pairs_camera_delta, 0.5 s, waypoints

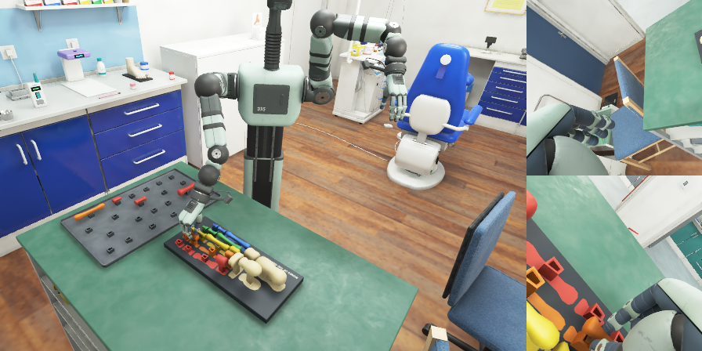R -227 191 1043, -4 85 53, -60 40 -69, 1, tips 13 29 104, 13 48 106, 6 38 53, -8 36 47. L 400 -204 1039, -5 84 54, -4 -54 84, 81, tips 13 10 103, 18 -89 104, 3 -89 105, -11 -90 102. Base. Camera 796, 5 -84 -54

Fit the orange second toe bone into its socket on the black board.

R: position x=+0 y=+4 z=+2 grip=-1 thumb thumb_x=+1 thumb_y=+9 thumb_z=-3 index index_x=+2 index_y=-10 index_z=-3 ring ring_x=+0 ring_y=-1 ring_z=+0 | L: position x=+0 y=+0 z=+0 | base forward=+0 left=+0 turn_left=+0.0
